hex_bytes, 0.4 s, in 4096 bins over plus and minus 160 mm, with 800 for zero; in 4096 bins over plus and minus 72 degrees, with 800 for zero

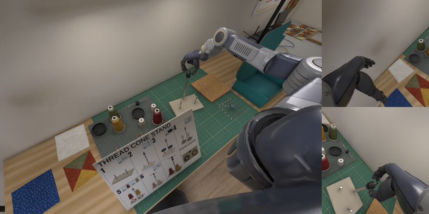R 151 486 583, 0 100 0, -80 0 60, 31, tips 15 24 124, 24 70 125, 6 71 125, -10 40 66, -21 39 59. L -509 369 157, 0 100 0, 39 0 -92, 96, tips 15 12 123, 21 -106 124, 4 -106 125, -13 -107 122, -28 -104 102. Base. Head -23 54. Camera 740, 0 81 58, 100 0 0

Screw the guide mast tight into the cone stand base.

8087FD8EB800800800C3C80C8318008007C58008007CE800800800800800800800800800800800800800000800800800800800800800800800800800800800800800800800800800800
